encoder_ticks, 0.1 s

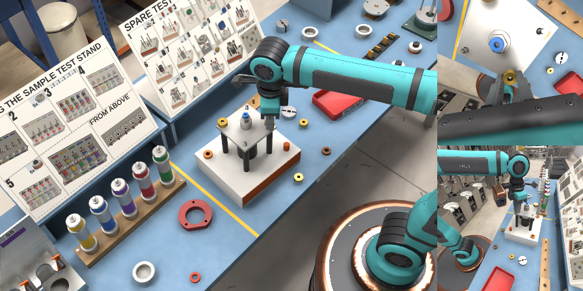R joints -5 -16 110 0 86 159, 494 37 208, 0 0 -100, 44 -90 0, 24. Camera 134 782 1216, 35 -49 -80, -86 -50 -7
1991,1870,3294,2046,3026,3859,24

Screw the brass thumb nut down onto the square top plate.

1991,1872,3293,2046,3027,3859,38
